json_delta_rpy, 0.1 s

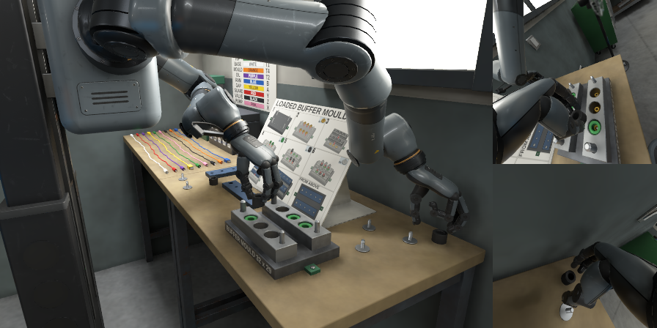R 676 -269 46, 0 -1 -100, 65 -76 1, 51, tips 17 13 124, 27 80 125, 6 80 125, -13 40 67. L 323 -108 110, 2 -3 -100, -61 79 -3, 20, tips 17 -27 123, 25 -64 125, 6 -64 125, -14 -43 56. Base. Camera 55 -765 409, 33 89 -30, 93 -35 -3

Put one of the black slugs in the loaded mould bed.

{"left": {"position": {"x": -4.4, "y": -10.3, "z": -5.6}, "rotation": {"roll": 0.2, "pitch": 0.0, "yaw": 0.3}, "grip": 0.06}}
